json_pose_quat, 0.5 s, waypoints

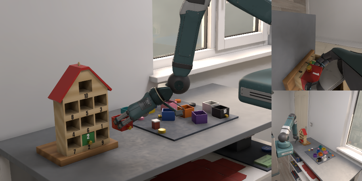R 450 403 123, 77 4 -64, -9 100 -4, 47, tips 15 15 124, 21 77 125, 4 77 125. Base. Camera -755 1270 638, 77 -58 -26, -61 -79 -3
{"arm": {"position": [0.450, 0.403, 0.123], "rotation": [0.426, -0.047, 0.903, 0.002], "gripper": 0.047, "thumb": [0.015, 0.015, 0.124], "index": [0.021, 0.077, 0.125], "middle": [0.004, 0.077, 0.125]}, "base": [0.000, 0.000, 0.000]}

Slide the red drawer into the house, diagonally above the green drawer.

{"arm": {"position": [0.466, 0.447, 0.135], "rotation": [0.423, -0.060, 0.904, 0.008], "gripper": 0.032, "thumb": [0.016, 0.028, 0.122], "index": [0.021, 0.068, 0.124], "middle": [0.004, 0.072, 0.124]}}
